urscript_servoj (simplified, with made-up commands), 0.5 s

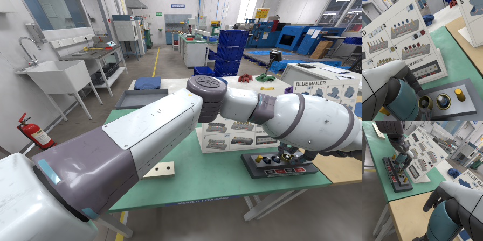R joints 114 63 -74 58 118 -88 -74, 776 -586 1034, 0 1 -100, 35 94 1, 45, tips 21 13 153, 21 103 155, 9 54 93. L joints 117 -7 -96 80 62 -109 132, 700 -248 919, 1 0 -100, -67 -74 0, 17, tips 22 -32 153, 23 -82 155, 9 -56 78. Torso joints 412. Base. Head 26 39. Camera 221 37 1374, 70 33 -64, 43 -90 0
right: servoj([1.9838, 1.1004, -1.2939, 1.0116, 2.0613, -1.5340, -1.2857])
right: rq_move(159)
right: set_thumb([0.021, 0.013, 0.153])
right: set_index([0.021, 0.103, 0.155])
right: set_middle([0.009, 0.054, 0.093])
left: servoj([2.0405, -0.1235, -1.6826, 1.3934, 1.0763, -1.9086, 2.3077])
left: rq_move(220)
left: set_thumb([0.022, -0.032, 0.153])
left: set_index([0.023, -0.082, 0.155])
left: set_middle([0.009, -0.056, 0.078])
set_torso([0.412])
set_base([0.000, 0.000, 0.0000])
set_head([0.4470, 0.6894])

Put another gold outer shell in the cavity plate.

right: servoj([1.9836, 1.1000, -1.2939, 1.0106, 2.0614, -1.5343, -1.2862])
right: rq_move(158)
left: servoj([2.0398, -0.1232, -1.6838, 1.3937, 1.0752, -1.9070, 2.3065])
left: rq_move(216)
left: set_thumb([0.022, -0.031, 0.153])
left: set_index([0.023, -0.083, 0.155])
left: set_middle([0.009, -0.056, 0.079])
